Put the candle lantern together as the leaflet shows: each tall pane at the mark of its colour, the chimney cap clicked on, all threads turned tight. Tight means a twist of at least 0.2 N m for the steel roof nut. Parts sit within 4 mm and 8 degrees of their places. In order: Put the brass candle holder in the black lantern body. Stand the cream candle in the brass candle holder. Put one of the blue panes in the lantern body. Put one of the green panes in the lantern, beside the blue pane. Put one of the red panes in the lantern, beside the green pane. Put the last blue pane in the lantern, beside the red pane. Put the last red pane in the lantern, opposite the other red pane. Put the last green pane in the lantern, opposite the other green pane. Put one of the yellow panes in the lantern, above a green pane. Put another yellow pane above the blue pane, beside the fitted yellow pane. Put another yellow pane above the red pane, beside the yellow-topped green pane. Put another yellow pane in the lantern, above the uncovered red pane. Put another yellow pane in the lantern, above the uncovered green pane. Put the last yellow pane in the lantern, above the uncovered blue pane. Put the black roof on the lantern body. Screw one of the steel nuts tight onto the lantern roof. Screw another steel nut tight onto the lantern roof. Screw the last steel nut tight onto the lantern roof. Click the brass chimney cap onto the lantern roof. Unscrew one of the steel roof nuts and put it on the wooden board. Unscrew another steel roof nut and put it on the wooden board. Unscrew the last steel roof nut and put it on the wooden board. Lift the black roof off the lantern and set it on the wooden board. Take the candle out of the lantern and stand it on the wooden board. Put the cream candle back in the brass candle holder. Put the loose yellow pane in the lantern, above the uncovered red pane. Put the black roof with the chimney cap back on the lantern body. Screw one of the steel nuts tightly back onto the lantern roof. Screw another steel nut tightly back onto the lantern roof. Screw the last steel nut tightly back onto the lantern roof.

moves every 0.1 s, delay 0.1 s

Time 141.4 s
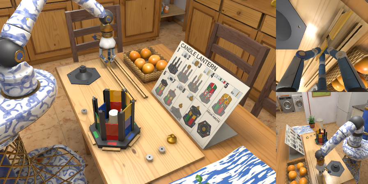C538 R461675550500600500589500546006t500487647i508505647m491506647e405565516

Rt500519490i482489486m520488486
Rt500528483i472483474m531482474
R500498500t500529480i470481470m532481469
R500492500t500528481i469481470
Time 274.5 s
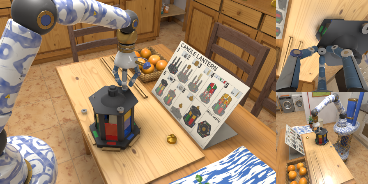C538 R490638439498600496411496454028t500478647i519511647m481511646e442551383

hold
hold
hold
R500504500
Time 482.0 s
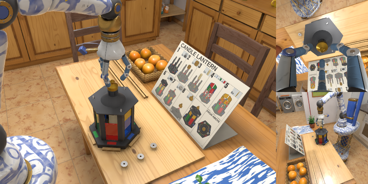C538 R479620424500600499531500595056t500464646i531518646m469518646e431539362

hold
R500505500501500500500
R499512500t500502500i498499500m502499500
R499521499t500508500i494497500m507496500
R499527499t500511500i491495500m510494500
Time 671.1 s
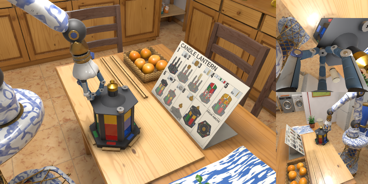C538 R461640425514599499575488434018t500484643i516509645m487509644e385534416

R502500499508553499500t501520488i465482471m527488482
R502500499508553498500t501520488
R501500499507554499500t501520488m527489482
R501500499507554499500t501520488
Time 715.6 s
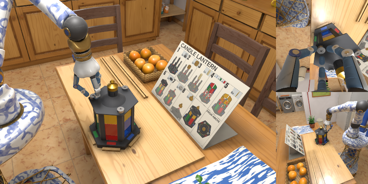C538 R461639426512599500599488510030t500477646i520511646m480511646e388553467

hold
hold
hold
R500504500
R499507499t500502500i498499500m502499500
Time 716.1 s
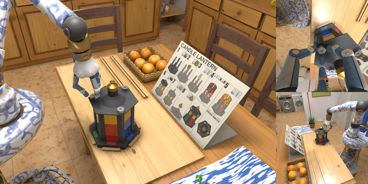C538 R461639426512599500599488510030t500477646i520511646m480511646e388553467

R499506499t500504500i496498500m504498500
R499504500
Rt500504500i496498500m504498500
R500500500501503500500t500505498i492495496m508496496
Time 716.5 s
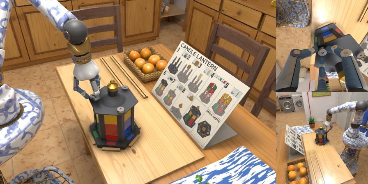C538 R461641426512599500599488510024t500480646i518510647m483510647e388553467

R500500500503522499500t500513494i482490490m518490490e504512513
R500500500505543499500t500510495i485491492m514492492
R501500500506552500500t500512494i484493491m512491492
R501500499507553499500t500513493i482492490m514489491e511525521
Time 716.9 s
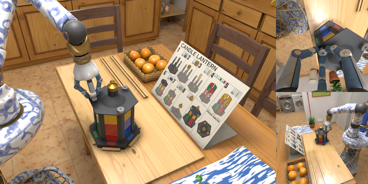C538 R460642426512599500596488476021t500481646i517508646m486510646e390558472

R500499500507553499500t500515492i479492488m516488490
R500499500507553499500t500512494i482493491m514491492
R500499499507553499500t500504499i494498498m505497498e510525515
R500499499506549499500t500499500i501501500m499500500
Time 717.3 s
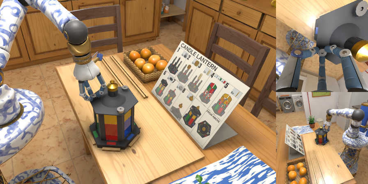C538 R461642426512599501548495413019t500482645i517506646m486509645e394568480

R500499499504530499500t500498500i501502500m498500500
R500499499502510500500t500498500i501502500m498500500
R500497500500502500500t500498500i502502500m498501500
R500495500500500501500t500497500i503502500m497502500
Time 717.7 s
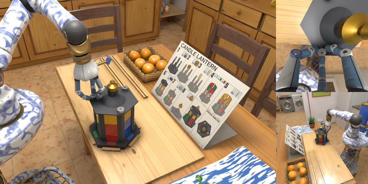C538 R461641426512599501503500400024t500479646i519507646m484510645e397574483

R500494500500499505500i502502500
R501495500500499508500i502503500m497501501
R502497500501500506500t500498500i501503500m497501501
Rm497501501
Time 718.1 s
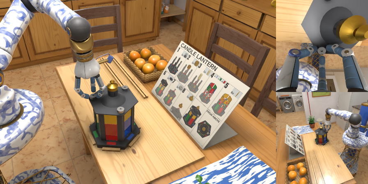C538 R461639426506600500503500400030t500476646i521510646m482512645e399573482

Rt500499501
Ri500501500
hold
hold
R500503501m499500500
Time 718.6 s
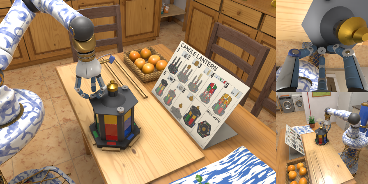C538 R461639426504600501503501400034t500475647i522512646m479512646e400573481

R500507502t500504499i498499500m501499500
R501506501t500506499i496498500m503498500
R501504500t500505500
Rt500504500i496498500m504498500
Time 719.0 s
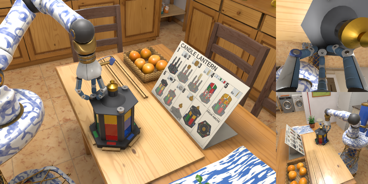C538 R461641426504600501503501400028t500479646i520511646m480511646e400574482

Rt500503500i496498500m504498500
Rt500502500
Rt500509496i489494494m511494494
R500500500500506500500t500517491i478488487m521488487e502506504
R500500500500513500500t500520489i475486483m525486483
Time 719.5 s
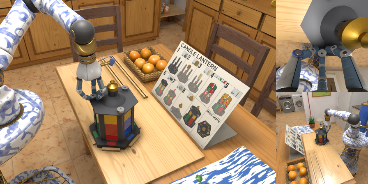C538 R461641426504600501503501400022t500482646i517509647m483510646e401574482

R500499500500515500500t500517491i477488486m522486486
R499499500501515500500i478489486m521486486
R500499500501516500500
R500499500501516500500m520486487
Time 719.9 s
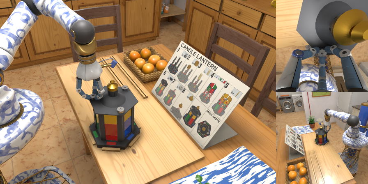C538 R461642426504600501482501402019t500484645i516508646m485510645e402577483

R500499500501515500500e503509504
R499499500500515500500t500516492i478491487m519486487
R500499500500516500500
R500499500501516500500t500513493i481493489m516487489
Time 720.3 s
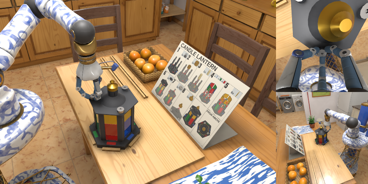C538 R461642426504600500459502409019t500484645i516508646m485510645e403581485

R500499500501515500500t500515492i479492488m518486488
R500499500501515499500t500516491i478491487m519485487
R500499500501516499500
R500499500500516500500i477491487e503509503
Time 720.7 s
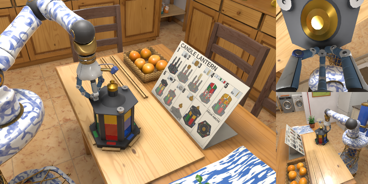C538 R461642426504600501439503421019t500484646i516508646m485510645e404583485

R500499500500516500500
R500499500501516500500m517483487
R500499500501515500500
R500499500501515500500
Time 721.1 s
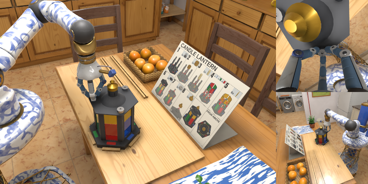C538 R461642426504600501422504438019t500483646i516508646m486512645e405586486

R500499500501512500500t500517491i477491486m516481487e503507502
R500499500500507500500
R500499500500505500500i476491486m515480487
R500499500500506500500
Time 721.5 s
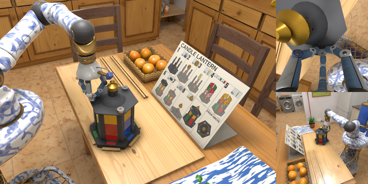C538 R461642426504600501413504452019t500483646i516508645m487512645e406589487

R500499500500506500500
R500499500501505500500
R500499500501504500500t500518490m514479487
hold
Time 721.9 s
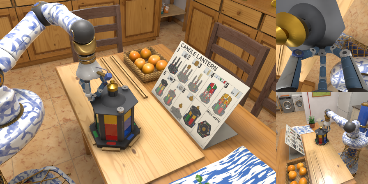C538 R461642426504600501409504458019t500483646i516508645m487511645e407589487

hold
Ri476492486m514478487
hold
R501498500
Ri475491485m517485488
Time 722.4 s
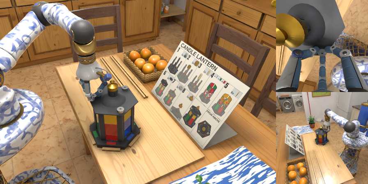C538 R461642427504600501409504459018t500483645i516509646m484506645e407589487

Ri475489485m519494490
Ri476489485m520495490
R499498499i476488485m520496490
hold
Rt500509496i488494494m510498496
Rt500501500i499500500m500499500
Rt500499500i500501500m499500500
R500498499t500499500i501501500m499501500
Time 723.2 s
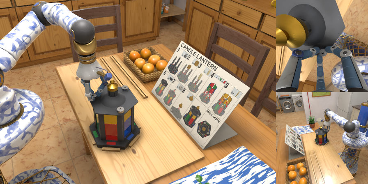C538 R461642427504600501409504460020t500483646i517509646m483501644e407589487

Rt500499499i501501499m499501499
Rt500499499i502501499m499501499
Rt500499499i501501500
hold
hold
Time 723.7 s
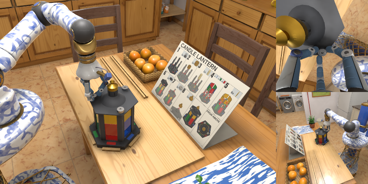C538 R461641426504600501408504460025t500481645i519511646m480503644e407589487

Rt500499500m500503501
Rt500497501i501500500m500506502
Rm500507502
R500498500t500497501
R500496500i501500501m499504501
R500495500499488499500
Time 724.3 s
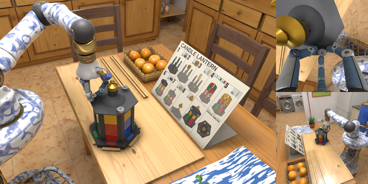C538 R461641426504600501408504460028t500478646i520511646m480509646e407589487

R500495500499467498500e492485497
R499496499498453498500e490480495
R500498499496449497500e486478495
R500499500496448499500i497499499m502500500
